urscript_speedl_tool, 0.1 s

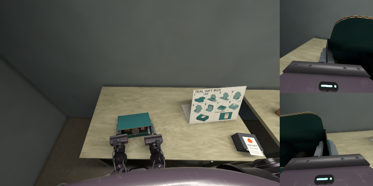R 74 729 306, -13 6 99, 99 3 13, 22. L -148 730 305, -17 7 98, 99 -3 17, 2. Base. Camera 862, 0 77 64, 100 0 0

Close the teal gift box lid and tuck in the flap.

speedl(in_tool([0.087, 0.022, -0.130, 0.38, 0.05, -0.42]), a=5) # right
rq_move(186) # right
speedl(in_tool([0.000, 0.000, 0.000, 0.00, 0.00, 0.00]), a=5) # left
rq_move(255) # left
set_base([0.000, 0.000, 0.00])
